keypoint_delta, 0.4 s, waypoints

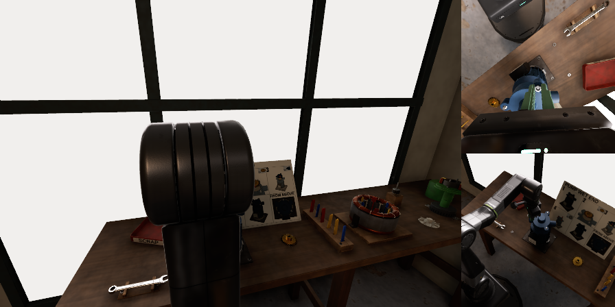R -57 365 548, 0 100 0, -96 0 28, 12. Base. Camera 1350, 0 30 95, 100 0 0

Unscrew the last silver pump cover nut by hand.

R499501500515499495486499504 B500500500
